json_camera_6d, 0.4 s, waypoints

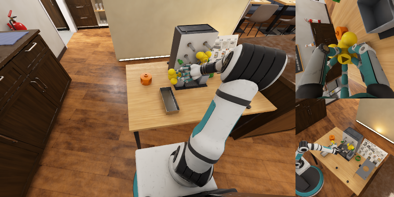R 234 -172 805, -73 5 68, -3 99 -11, 40, tips 0 -28 146, 28 -9 147, 17 22 147, -16 23 147, -28 -10 147. Base. Head -9 52. Camera 724, 0 -62 -78
{"arm": {"position": [0.234, -0.172, 0.805], "rotation": [0.681, 0.098, 0.725, -0.028, 0.994, -0.108], "gripper": 0.040, "thumb": [0.000, -0.028, 0.146], "index": [0.028, -0.009, 0.147], "middle": [0.017, 0.022, 0.147], "ring": [-0.016, 0.023, 0.147], "little": [-0.028, -0.010, 0.147]}, "base": [0.000, 0.000, 0.000], "head": [-0.150, 0.900]}

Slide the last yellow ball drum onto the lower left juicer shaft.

{"arm": {"position": [0.270, -0.160, 0.775], "rotation": [0.510, 0.449, 0.734, -0.479, 0.857, -0.192], "gripper": 0.025, "thumb": [0.000, -0.004, 0.133], "index": [-0.006, 0.002, 0.124], "middle": [-0.004, -0.006, 0.124], "ring": [0.004, -0.006, 0.124], "little": [0.006, 0.002, 0.124]}, "base": [0.000, 0.000, 0.000], "head": [-0.149, 0.900]}
